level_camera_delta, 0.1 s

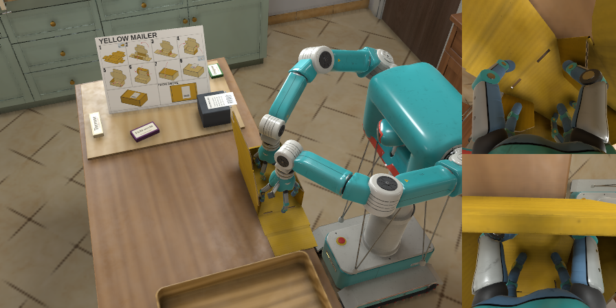R 113 1314 1135, -1 100 0, 88 1 -48, 65, tips 0 -39 123, 39 0 123, 0 39 123, -40 0 123. L 134 1278 987, -10 99 4, -96 -8 -27, 95, tips 0 55 123, 55 0 123, 0 -54 123, -56 0 123. Base. Camera 1329, -1 73 68, 100 2 0

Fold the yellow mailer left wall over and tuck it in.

R502511501501499501514t500499500i505500502m500514501r500500500 L496501512500500500504t500501499i500500500m500497499r500500501 B500500500
